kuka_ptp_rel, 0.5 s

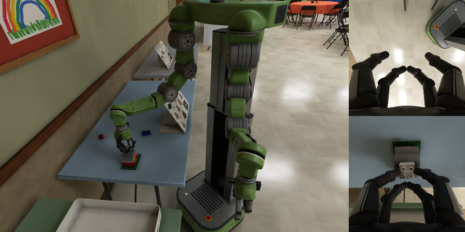R joints 1 -7 46 54 142 114 3, 501 -208 880, 0 0 -100, -74 67 0, 25, tips 18 -19 146, 18 22 146, -18 5 147, -18 -4 147. L joints 47 -9 33 93 110 160 107, 335 463 976, 0 0 -100, -72 -69 0, 76, tips 18 46 147, 18 -46 146, -18 -8 147, -18 8 147. Torso joints 839. Base. Camera 770 716 1680, -47 -70 -54, -81 58 -6

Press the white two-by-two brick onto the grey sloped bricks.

R: PTP_REL {A1 0.04, A2 0.81, A3 -1.90, A4 -0.56, A5 1.22, A6 -2.33, A7 1.18}
R: GRIP(10.4)
L: PTP_REL {A1 -0.10, A2 0.08, A3 -0.04, A4 -0.05, A5 -0.03, A6 0.00, A7 0.09}
